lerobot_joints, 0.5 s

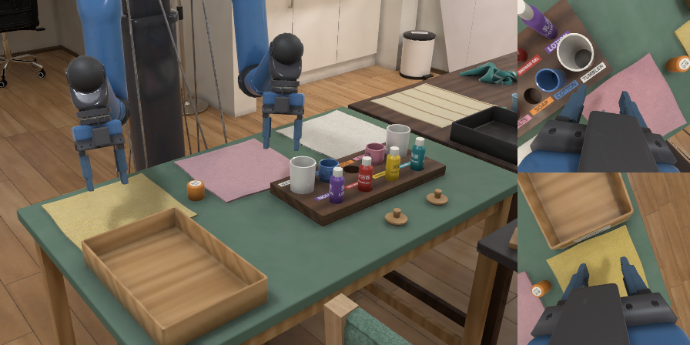R joints 29 0 131 7 -112 -15, 416 -377 877, 33 -6 -94, -18 -98 0, 60. L joints -20 8 119 8 -111 -21, 470 41 867, 22 -22 -95, -71 -70 0, 62. Torso joints 606. Base. Camera 1490 -761 1458, -72 52 -46, 59 81 -1
{"right_j1.pos": 29.4, "right_j2.pos": -0.1, "right_j3.pos": 131.0, "right_j4.pos": 6.6, "right_j5.pos": -112.0, "right_j6.pos": -15.4, "right_grip.pos": 64, "left_j1.pos": -20.2, "left_j2.pos": 8.4, "left_j3.pos": 119.0, "left_j4.pos": 8.1, "left_j5.pos": -110.8, "left_j6.pos": -21.2, "left_grip.pos": 66, "t1.pos": 606.1, "forward.pos": 0.0, "left.pos": 0.0, "turn_left.pos": 0.0}

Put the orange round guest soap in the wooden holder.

{"right_j1.pos": 29.4, "right_j2.pos": -0.1, "right_j3.pos": 131.0, "right_j4.pos": 6.6, "right_j5.pos": -111.9, "right_j6.pos": -15.4, "right_grip.pos": 64, "left_j1.pos": -35.4, "left_j2.pos": 10.5, "left_j3.pos": 114.6, "left_j4.pos": 2.8, "left_j5.pos": -109.8, "left_j6.pos": -7.7, "left_grip.pos": 66, "t1.pos": 606.1, "forward.pos": 0.0, "left.pos": 0.0, "turn_left.pos": 0.0}
